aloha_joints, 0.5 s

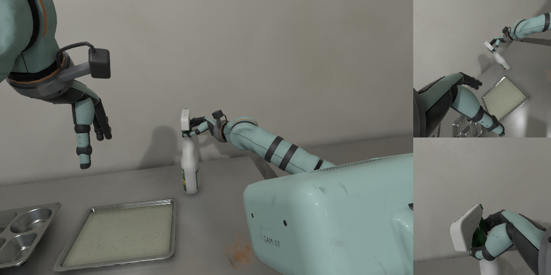R joints 114 22 -51 45 74 -32 94, 774 140 1112, 20 95 -26, 98 -17 13, 40, tips 10 14 104, 18 71 105, 4 64 104. L joints 161 88 -75 94 165 -147 103, 428 285 1234, 0 0 -100, -100 0 0, 81, tips 13 10 103, 18 -89 104, 3 -90 105. Torso joints 98. Camera 89 151 1373, 91 -10 -39, -14 -99 -7
[2.802, 1.535, -1.308, 1.642, 2.878, -2.562, 1.796, 1.00, 0.013, 0.010, 0.103, 0.018, -0.089, 0.104, 0.003, -0.090, 0.105, 1.997, 0.382, -0.891, 0.792, 1.286, -0.558, 1.639, 0.50, 0.010, 0.014, 0.104, 0.018, 0.071, 0.105, 0.004, 0.064, 0.104, 0.098]

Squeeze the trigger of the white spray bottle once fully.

[2.803, 1.537, -1.308, 1.645, 2.879, -2.561, 1.797, 1.00, 0.013, 0.010, 0.103, 0.018, -0.089, 0.104, 0.003, -0.090, 0.105, 1.996, 0.390, -0.892, 0.810, 1.274, -0.564, 1.659, 0.32, 0.017, 0.033, 0.100, 0.017, 0.056, 0.104, 0.004, 0.059, 0.104, 0.099]
